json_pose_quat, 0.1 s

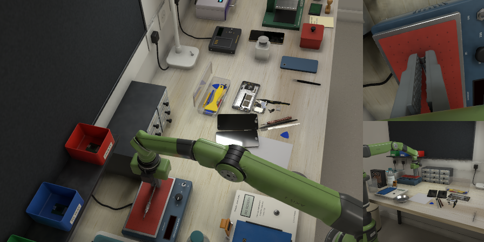R 482 335 72, 0 0 -100, -69 -72 0, 9. Camera -92 434 1101, 58 -22 -78, -46 -88 -9
{"arm": {"position": [0.482, 0.335, 0.072], "rotation": [0.001, 0.928, -0.371, 0.000], "gripper": 0.009}}

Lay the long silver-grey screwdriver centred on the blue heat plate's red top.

{"arm": {"rotation": [0.000, 0.928, -0.372, 0.000], "gripper": 0.000}}
